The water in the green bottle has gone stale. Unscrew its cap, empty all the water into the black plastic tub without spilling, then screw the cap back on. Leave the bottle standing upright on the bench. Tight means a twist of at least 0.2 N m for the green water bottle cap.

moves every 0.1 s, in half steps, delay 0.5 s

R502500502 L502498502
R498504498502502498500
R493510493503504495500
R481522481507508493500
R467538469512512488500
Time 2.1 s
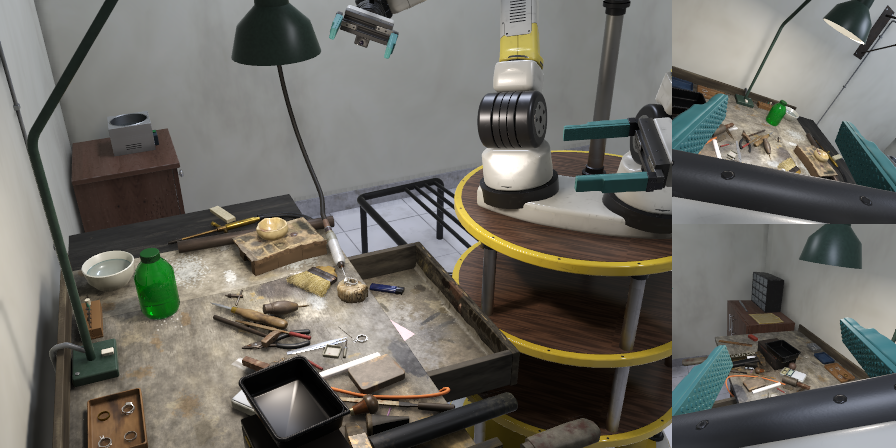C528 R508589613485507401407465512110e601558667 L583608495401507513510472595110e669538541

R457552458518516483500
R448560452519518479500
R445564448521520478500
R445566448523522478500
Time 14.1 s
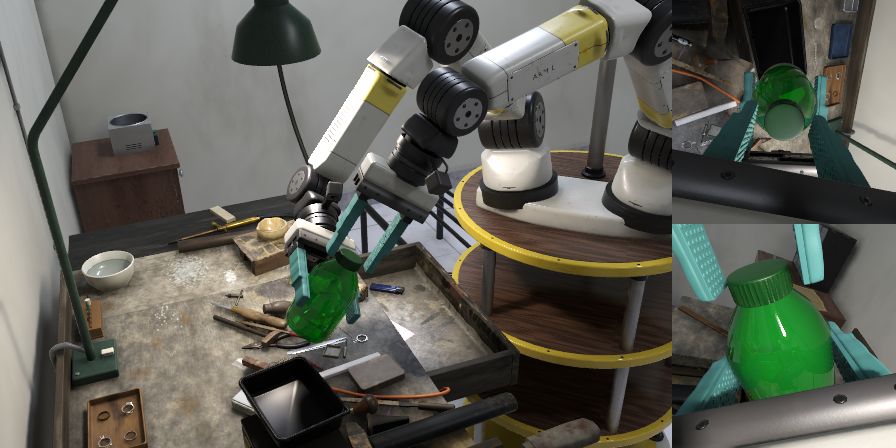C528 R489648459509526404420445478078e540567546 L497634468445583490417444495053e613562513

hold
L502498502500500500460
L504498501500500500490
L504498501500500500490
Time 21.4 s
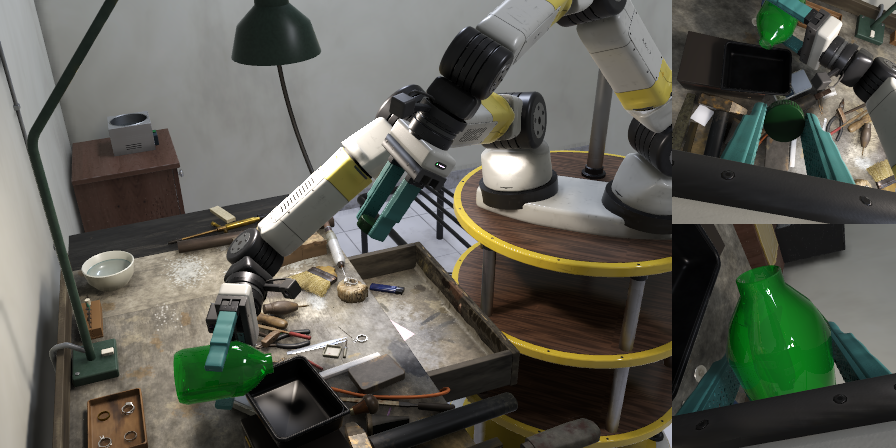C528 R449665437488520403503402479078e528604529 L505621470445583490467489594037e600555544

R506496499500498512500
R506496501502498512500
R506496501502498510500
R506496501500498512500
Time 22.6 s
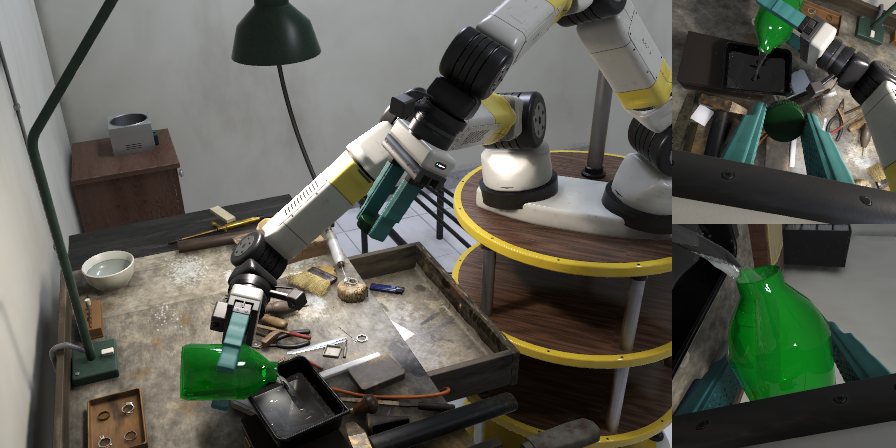C528 R451664437488518402527406479078e530604527 L505621470445583490467489594037e600555544

R512492500501498518500e512508488
R514490500501496520500
R516488499501496522500
R518488501500496524500
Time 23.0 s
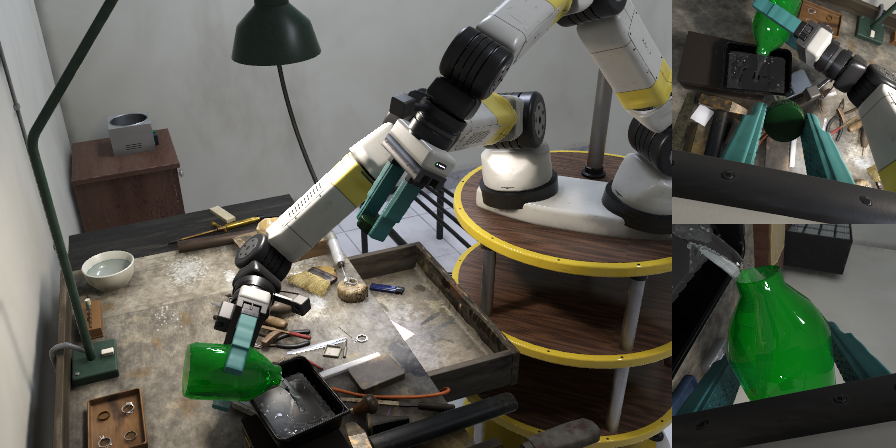C528 R453664436489517402538410480077e532604526 L505621470445583490467489594037e600555544

R518488501500496524500
R518486501502496526500
R520484501502496528500
R522484501501496530500
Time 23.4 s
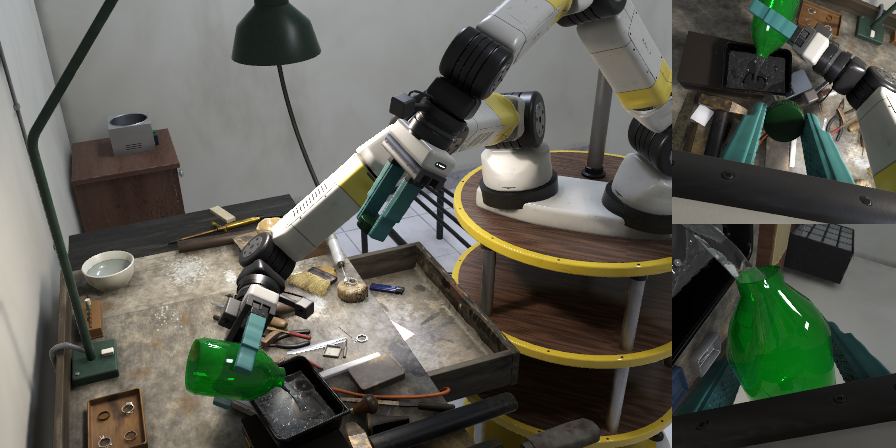C528 R455663436488517402551416480077e535604524 L505621470445583490467489594037e600555544

R520488501501496530500
R522488501501496530500
R520490501503496530500e522508484
R516490501501496522500
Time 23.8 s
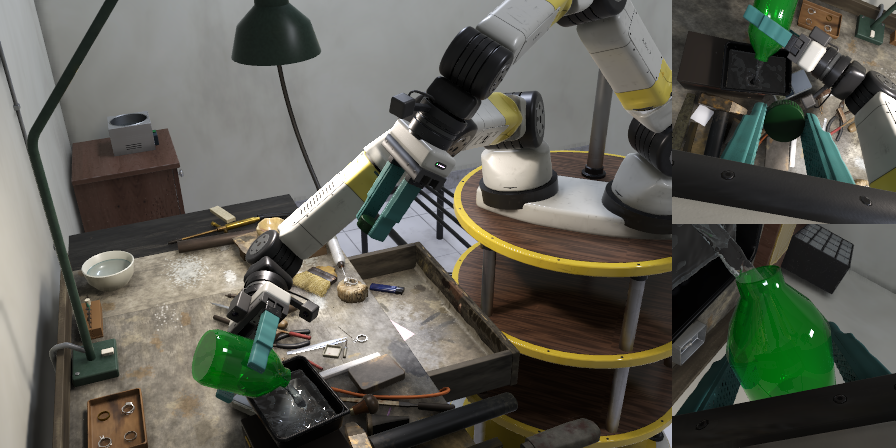C528 R459661436488515402567428481077e539602522 L505621470445583490467489594037e600555544

R512494502500498514500
R508496501
R504498499500500502500
hold
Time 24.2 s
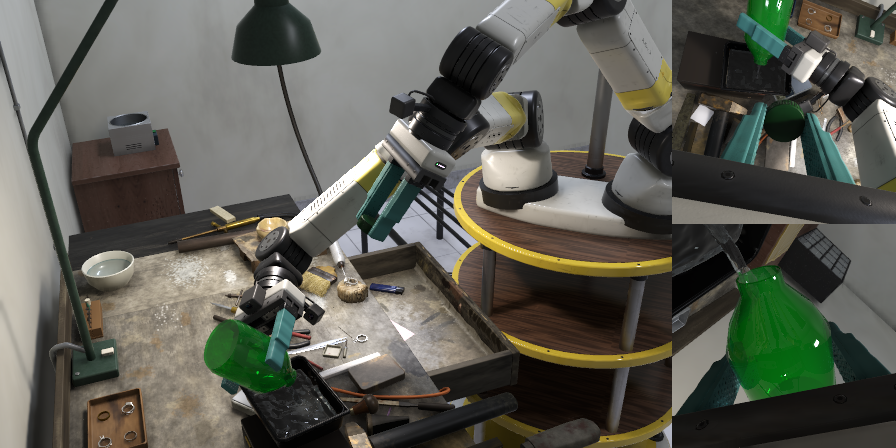C528 R462659436488513402582445483077e544601520 L505621470445583490467489594037e600555544

hold
hold
hold
hold
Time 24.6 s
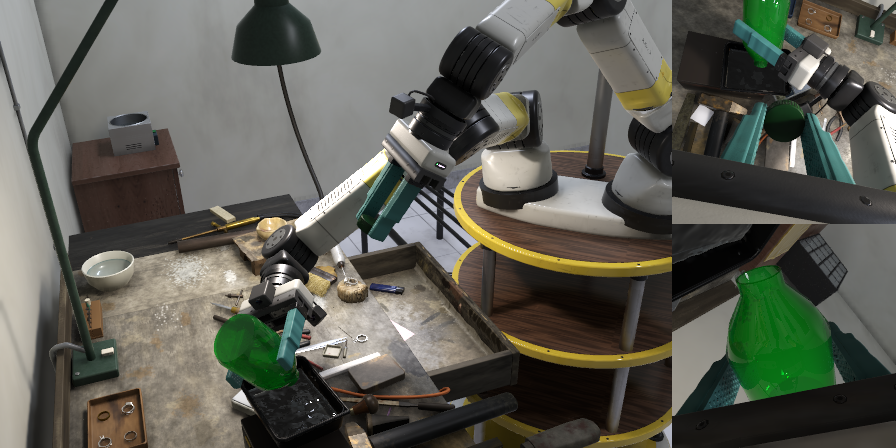C528 R464658436488512401587453484077e545601519 L505621470445583490467489594037e600555544

hold
hold
hold
R501498504498500490500
